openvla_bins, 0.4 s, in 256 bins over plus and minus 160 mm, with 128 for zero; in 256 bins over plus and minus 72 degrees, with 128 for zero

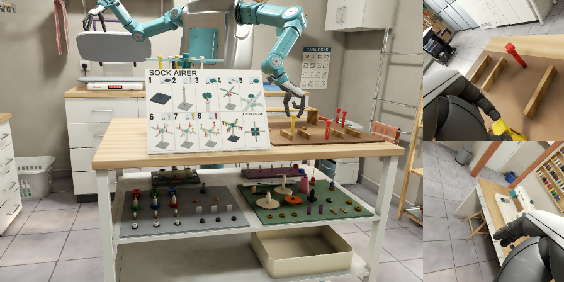R -655 -633 1824, -2 96 27, -59 21 -78, 96, tips 15 -12 123, 21 106 124, 4 106 125. L 339 -111 1319, -2 96 27, -98 -7 18, 12, tips 15 -28 124, 16 -66 126, 6 -44 74. Base. Camera 1208, 2 -96 -27

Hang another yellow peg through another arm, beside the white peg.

128 128 128 128 128 128 255 128 128 128 128 128 128 128 128 128 128 128 128 128 128 128 0 128 125 128 128 133 128 128 128 128 128 128 128
